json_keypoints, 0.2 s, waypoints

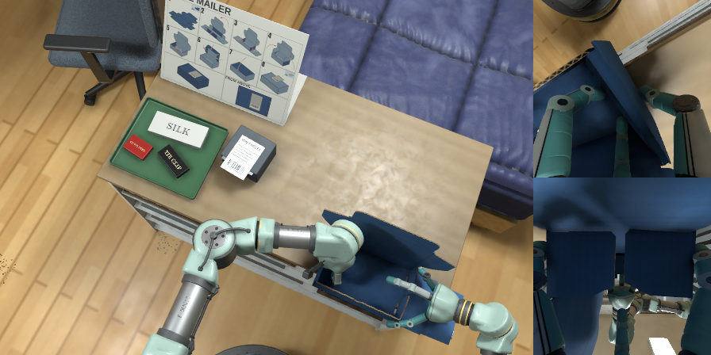R 532 -173 803, -1 91 -41, -87 19 45, 142, tips 0 -98 137, 80 50 139, -59 34 147. L 531 1 772, -1 -4 -100, -2 100 -4, 51, tips 0 34 147, 29 -17 146, -29 -17 147. Base. Camera 260 63 2052, 30 15 -94, 43 -90 0
{"right": {"points": [533.5, -282.2, 852.6, 602.7, -188.3, 766.8, 461.5, -157.2, 840.2], "thumb": [0.0, -97.8, 136.7], "index": [80.4, 49.5, 139.3], "middle": [-59.3, 34.2, 147.4]}, "left": {"points": [531.5, 6.3, 891.7, 530.1, 36.7, 770.2, 531.6, -34.7, 773.4], "thumb": [0.0, 34.1, 146.8], "index": [28.5, -16.6, 146.2], "middle": [-29.4, -17.1, 146.8]}, "base": [0.0, 0.0, 0.000]}

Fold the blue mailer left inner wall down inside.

{"right": {"points": [533.8, -282.4, 851.1, 602.1, -187.2, 766.2, 461.4, -157.7, 840.1], "thumb": [0.0, -94.3, 138.7], "index": [78.5, 45.5, 141.3], "middle": [-59.4, 34.5, 147.4]}, "left": {"points": [531.2, 5.2, 885.7, 530.2, 36.6, 764.6, 531.6, -34.6, 767.1], "thumb": [0.0, 33.9, 146.8], "index": [29.1, -15.0, 146.2], "middle": [-29.8, -17.2, 146.9]}, "base": [-0.2, -0.2, -0.001]}
